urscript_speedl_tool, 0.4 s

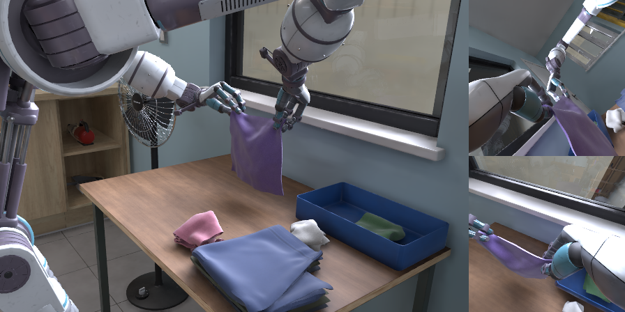R 147 325 1317, -36 92 18, 72 14 68, 0, tips 21 47 154, 31 66 156, 6 63 155. L 18 325 1482, 74 46 -48, -23 85 47, 0, tips 22 -48 154, 30 -68 156, 6 -65 155. Base. Camera 619, 1 31 95, 100 -2 0

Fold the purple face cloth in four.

speedl(in_tool([0.000, 0.000, 0.000, 0.00, 0.00, 0.00]), a=5) # right
rq_move(255) # right
set_thumb([0.000, 0.000, 0.000]) # right
set_index([0.000, 0.000, 0.000]) # right
set_middle([0.000, 0.000, 0.000]) # right
speedl(in_tool([0.000, 0.000, 0.000, 0.00, 0.00, 0.00]), a=5) # left
rq_move(255) # left
set_thumb([0.000, 0.000, 0.000]) # left
set_index([0.000, 0.000, 0.000]) # left
set_middle([0.000, 0.000, 0.000]) # left
set_base([0.000, 0.000, 0.000])
